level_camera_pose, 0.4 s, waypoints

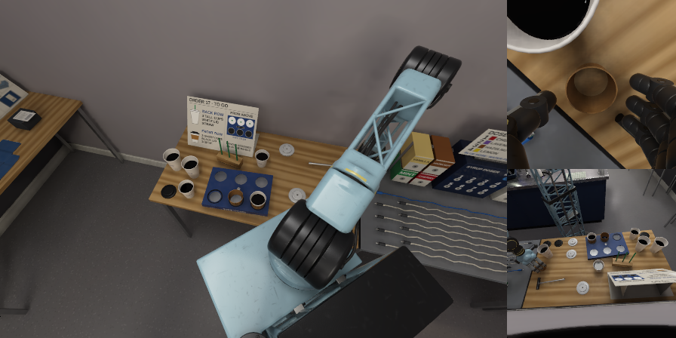R 505 1095 619, -1 100 1, -57 -1 82, 89, tips 0 -57 176, 30 55 178, 0 55 178, -30 55 178. Base. Camera 1176, 0 84 54, 100 0 0
R626774405499600501443499582089t500500500i500500500m500500500r500500500 B500500500

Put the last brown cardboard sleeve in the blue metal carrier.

R626777405500600501443499582088t500501500i500499500m500499500r500499500
